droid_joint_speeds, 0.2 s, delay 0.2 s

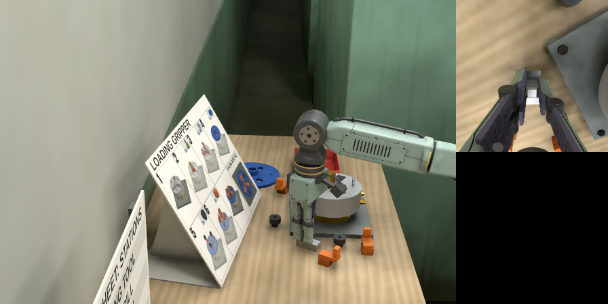R joints -90 103 84 82 -102 -98 19, 611 426 897, 0 0 -100, -21 -98 0, 14. Torso joints 586. Base. Camera 289 1679 1656, 34 -85 -40, -93 -38 0

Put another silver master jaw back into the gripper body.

[0.00, 0.04, 0.01, -0.02, -0.03, 0.00, -0.01, 0.94, 0.001, 0.000, 0.000, 0.00]
